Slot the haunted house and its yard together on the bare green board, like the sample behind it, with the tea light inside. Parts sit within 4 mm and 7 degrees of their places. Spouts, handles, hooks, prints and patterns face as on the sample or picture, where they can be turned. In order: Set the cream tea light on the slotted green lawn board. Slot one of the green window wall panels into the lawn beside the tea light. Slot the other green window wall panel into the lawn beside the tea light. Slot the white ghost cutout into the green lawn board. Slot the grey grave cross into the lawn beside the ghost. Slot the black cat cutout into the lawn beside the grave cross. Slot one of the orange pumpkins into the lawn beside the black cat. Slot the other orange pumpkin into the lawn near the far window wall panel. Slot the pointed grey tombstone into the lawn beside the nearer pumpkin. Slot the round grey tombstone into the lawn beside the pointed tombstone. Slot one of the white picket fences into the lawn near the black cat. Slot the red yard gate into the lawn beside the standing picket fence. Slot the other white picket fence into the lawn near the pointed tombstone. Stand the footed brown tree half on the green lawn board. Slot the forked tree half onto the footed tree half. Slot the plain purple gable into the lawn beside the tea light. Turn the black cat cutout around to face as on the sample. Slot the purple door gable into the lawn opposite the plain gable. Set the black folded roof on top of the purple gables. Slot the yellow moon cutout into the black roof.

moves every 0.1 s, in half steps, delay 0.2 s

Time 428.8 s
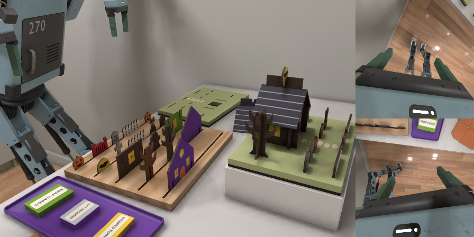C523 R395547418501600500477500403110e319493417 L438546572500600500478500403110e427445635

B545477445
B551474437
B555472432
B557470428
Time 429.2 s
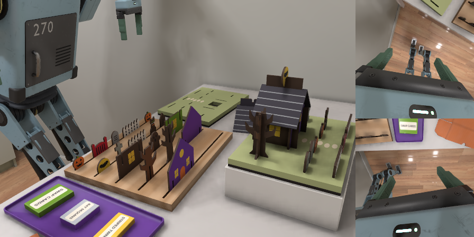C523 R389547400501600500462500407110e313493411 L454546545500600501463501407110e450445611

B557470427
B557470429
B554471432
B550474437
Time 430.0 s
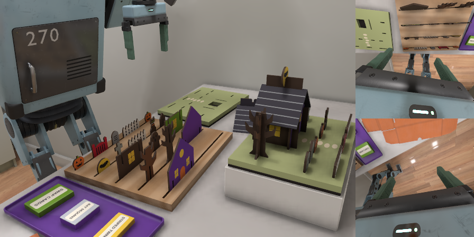C523 R357547357500600500428500430110e292493398 L475546465500600501429501429110e498445526

B510495487
hold
hold
hold
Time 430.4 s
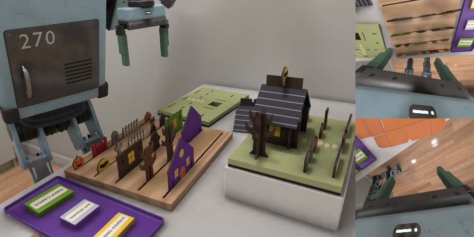C523 R350547351500600500424500435110e287493396 L475546451500600501425501434110e503445507

hold
hold
hold
hold
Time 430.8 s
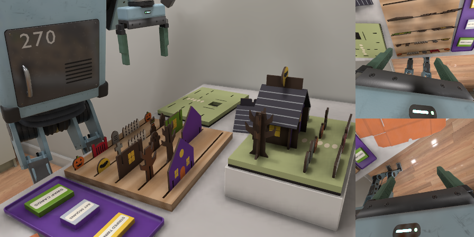C523 R350547352500600500424500435110e287493397 L475546452500600501425501434110e502445507

L521506508500506500500e525518515
L547514515500514500460e553542534
L572524524500520500460e574566555
L591530532500526500460e583590572
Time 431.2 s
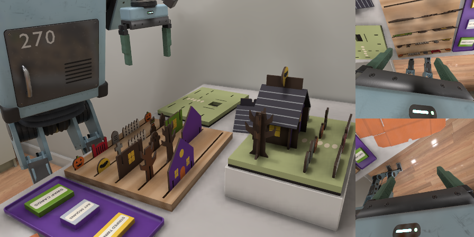C523 R349547352501600500424500435110e287493397 L478547453500600501422501437109e505447509

L599532535500528500472e576600581
L600534537500530498500e561604583
L601534535500530498500e545600582
L601536535500530498500e532594572
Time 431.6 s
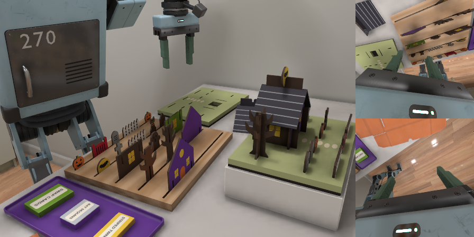C523 R350547352500600500424500435110e287493397 L497553459499600501411500454060e521465523

Re500500500 L601536535500530498500e517584566
L601536535500528498500
L599536535500528498500
L597540535500530500500
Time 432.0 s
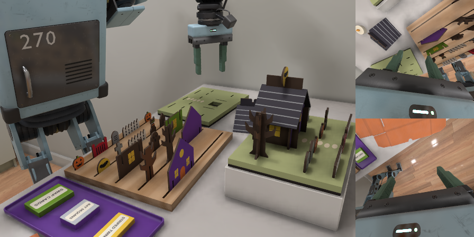C523 R350547352501600500424500435110e287494397 L520561467500600500403500475060e529487540

L597538533500530500500
L599538535500530498500
L599540535500530498500
L597542533500530498500
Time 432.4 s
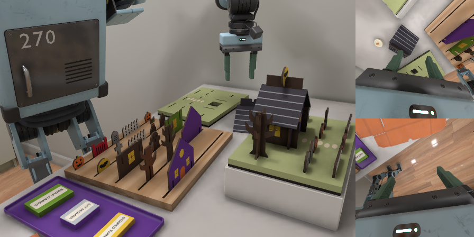C523 R350547352500600500424500435110e287493397 L541569475500600500400500497060e529494548

L595544531500530500500
L593546531500530500500
L591552530498528498500
L583556529498526498500
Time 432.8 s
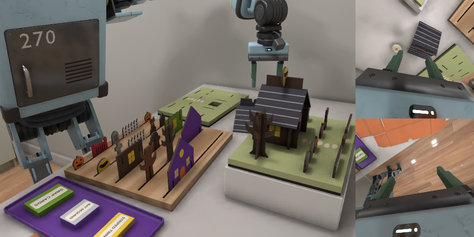C523 R350547352500600500424500435110e287493397 L563579482499600500402499519060e529499548

L562558521500520498500
L541556511500512498500
L520546502
L504532498500502500500
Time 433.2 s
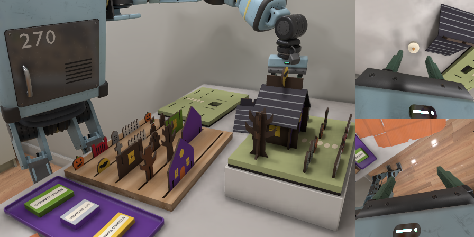C523 R350547352500600500424500435110e287493397 L579591488500600500407499536060e531506541

L498516498
hold
L500500498
hold
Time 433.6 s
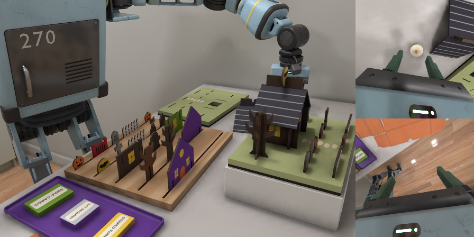C523 R350547352500600500424500435110e287493397 L580597488499600500407499537060e531510537

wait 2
L494516495
L489532493e499506490
L491540495500500498500
L498538500
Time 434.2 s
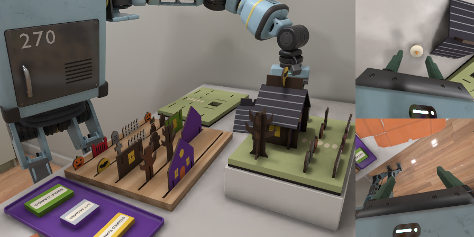C523 R350547352500600500424500435110e287493397 L580599488500600500407500537060e531510537

L500524502
hold
hold
L500500500500500500496
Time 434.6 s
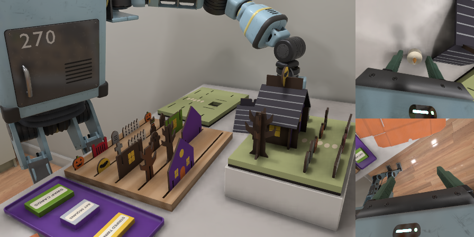C523 R350547352500600500424500435110e287493397 L579606487500600500407500537060e531513535

hold
L500500500500500500496
hold
L500500500500500500496
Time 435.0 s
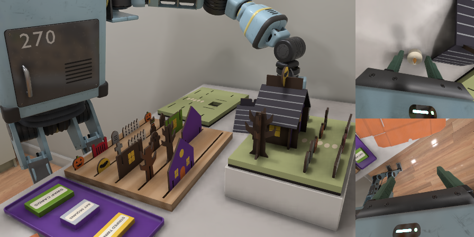C523 R350547352500600500424500435110e287493397 L579606487500600500407500537052e531513535

hold
L500500500500500500496
hold
L500500500500500500496
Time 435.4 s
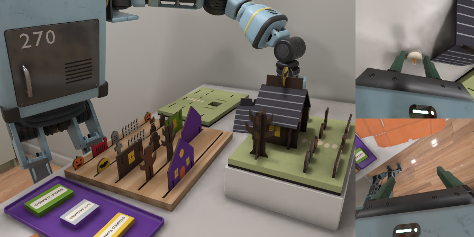C523 R350547352500600500424500435110e287493397 L579606487500600500407500537044e531513535

hold
L500500500500500500496
hold
L500500500500500500496
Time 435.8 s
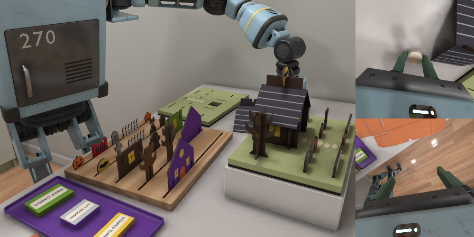C523 R350547352500600500424500435110e287493397 L579606487500600500407500537038e531513535

hold
L500500500500500500496
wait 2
L500480500
L500458500
L500436500
L500426500
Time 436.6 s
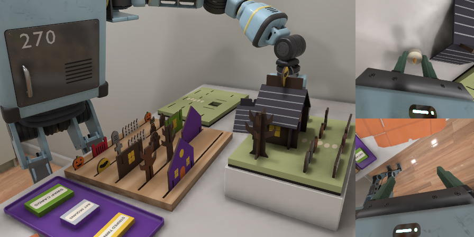C523 R350547352500600500424500435110e287493397 L579603487501600500407501537037e531512535

L500436500e498468518
L500456500e499476508
L500478500
L500494500
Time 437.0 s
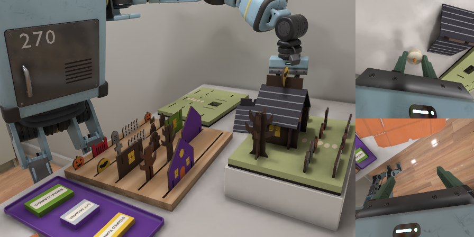C523 R350547352500600500424500435110e287493397 L579589487501600500407501537037e531506540

hold
hold
hold
B498496502
B495490506
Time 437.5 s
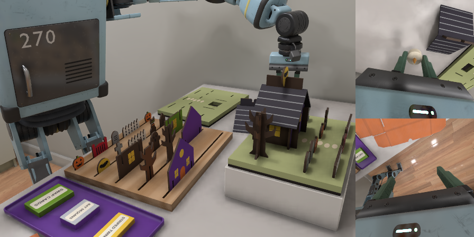C523 R350547352500600500424500435110e287493397 L579587487500600500407500537037e531504541

B492482510
B489476514
B487471516
B486469518
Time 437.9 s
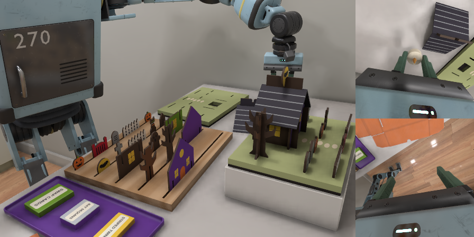C523 R347547349500600500425500433110e284493394 L573588490500600500406500535037e526504542

B486468518
B486468518
B487471516
B489475514
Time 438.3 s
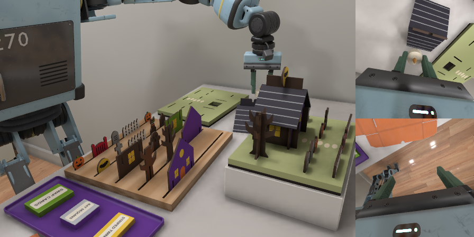C523 R341547342500600500429500429110e275493383 L559587495500600500405500530037e509504544

B492481511
L502504500500500502500 B494488507
B497495503
hold
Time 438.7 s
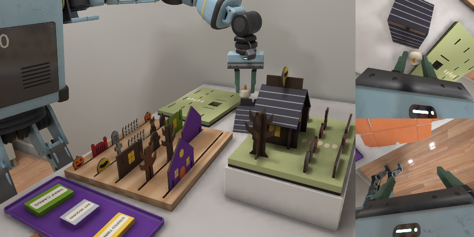C523 R336547337501600500432500427110e269493374 L547587498501600500403501526037e495504545

hold
L502500500
hold
hold
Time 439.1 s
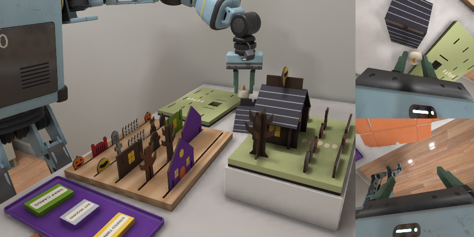C523 R336547337500600500432500426110e268493374 L547588498500600500403500526037e493504545

hold
hold
L484498516
L466496534
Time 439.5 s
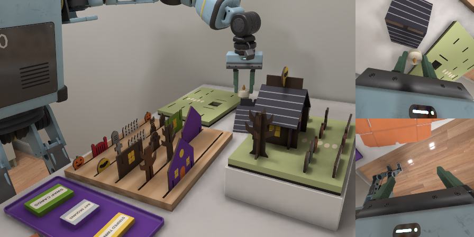C523 R336547337500600500432500426110e268493373 L547587498500600500403500526037e493504545

L448496555
L432500567
L432508569
L441516560
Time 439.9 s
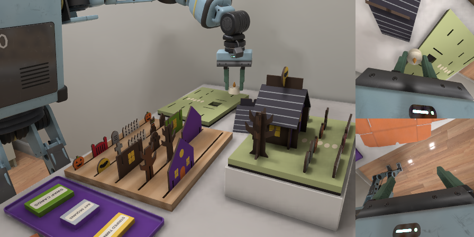C523 R336547337500600500432500426110e268493373 L538587507500600500403500526037e489504556

L457526542
L475532525
L489532511
L498528504
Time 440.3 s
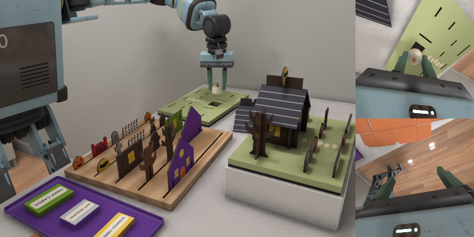C523 R336547337500600500432500426110e268493373 L527591518500600500403500526037e481506572

L500522500
L500516500
L500508500
hold
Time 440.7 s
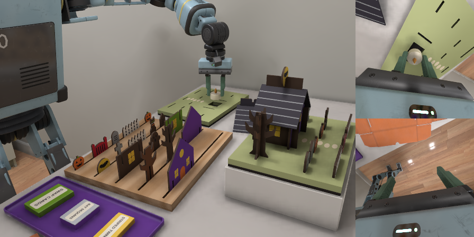C523 R336547337500600500432500426110e268493373 L526597519500600500403500526037e481507572

hold
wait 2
L498508498
L496516496
L498518496
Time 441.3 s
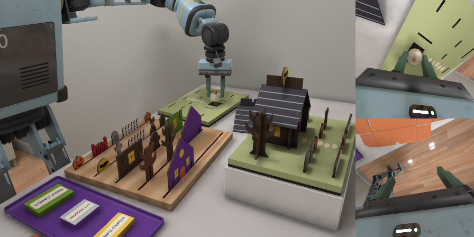C523 R336547337500600500432500426110e268493373 L526597519500600500403500526037e481507571

L498516498
L498516500
L500516500
L500518500
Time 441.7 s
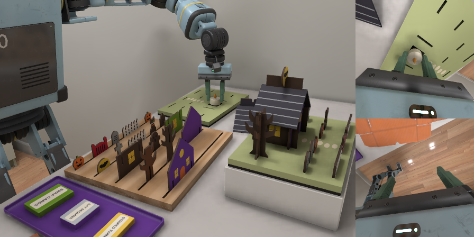C523 R336547337500600500432500426110e268493373 L525601518500600500403500526037e482508570

L500516500
L500508500
hold
hold
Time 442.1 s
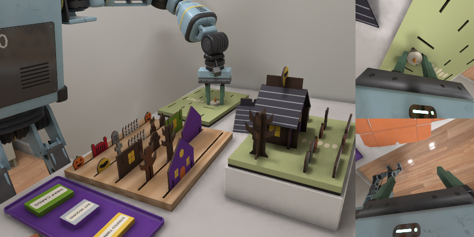C523 R336547337500600500432500426110e268493373 L525604518500600500403500526037e483509568

L500502500502500500513
hold
hold
hold
hold
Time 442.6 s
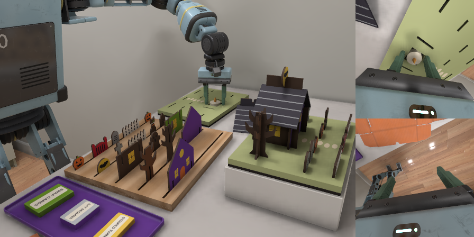C523 R336547337500600500432500426110e268493373 L525604518499600501403499526050e483509568

L502478502
L498454498
L487434476498502500500
L473428455500504500472
L461438431500506500500
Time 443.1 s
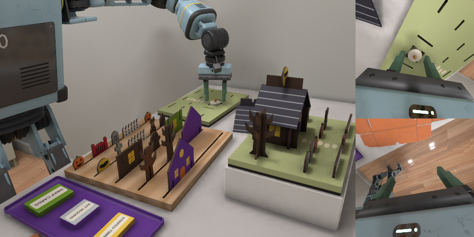C523 R336547337500600500432500426110e268493373 L525599518500600501403499526050e482508570

L451456414500506500500
L446468407500506502500e527484457
L446472405500506502500e530480447
L446476405500506500500e531484439
